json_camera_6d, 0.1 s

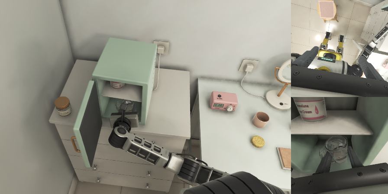R -73 48 1053, 12 -47 87, 98 -6 -17, 42. L 54 229 337, -4 65 76, 11 -75 65, 110. Camera 1754, 4 -65 -76
{"right": {"position": [-0.073, 0.048, 1.053], "rotation": [-0.131, -0.880, -0.457, 0.984, -0.059, -0.167], "gripper": 0.042}, "left": {"position": [0.054, 0.229, 0.337], "rotation": [-0.993, -0.111, 0.038, 0.109, -0.752, 0.650], "gripper": 0.110}}

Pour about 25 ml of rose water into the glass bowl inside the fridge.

{"right": {"position": [-0.070, 0.032, 1.066], "rotation": [-0.178, -0.877, -0.446, 0.976, -0.098, -0.196], "gripper": 0.037}, "left": {"position": [0.054, 0.229, 0.337], "rotation": [-0.993, -0.111, 0.038, 0.108, -0.752, 0.650], "gripper": 0.110}}
